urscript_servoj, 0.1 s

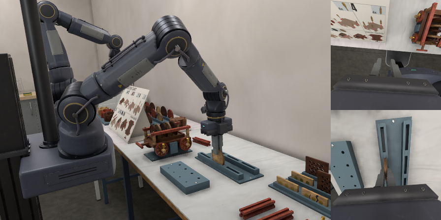R joints 20 50 22 89 -49 52 -62, 525 -247 72, 0 0 -100, 100 0 0, 7. L joints 64 -10 59 119 -12 65 0, 319 264 292, 0 0 -100, -1 -100 0, 26. Torso joints 564. Base. Camera -44 -1048 440, 41 89 -20, 90 -43 -8
servoj([0.3574, 0.8786, 0.3830, 1.5470, -0.8601, 0.9134, -1.0793]) # right
rq_move(239) # right
servoj([1.1098, -0.1809, 1.0300, 2.0728, -0.2141, 1.1387, -0.0039]) # left
rq_move(195) # left
set_torso([0.564])
set_base([0.000, 0.000, 0.0000])

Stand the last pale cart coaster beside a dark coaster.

servoj([0.3681, 0.8357, 0.4330, 1.5484, -0.8507, 0.9721, -1.0824]) # right
rq_move(255) # right
servoj([1.1090, -0.1829, 1.0284, 2.0719, -0.2122, 1.1402, -0.0059]) # left
set_base([0.000, 0.000, 0.0002])
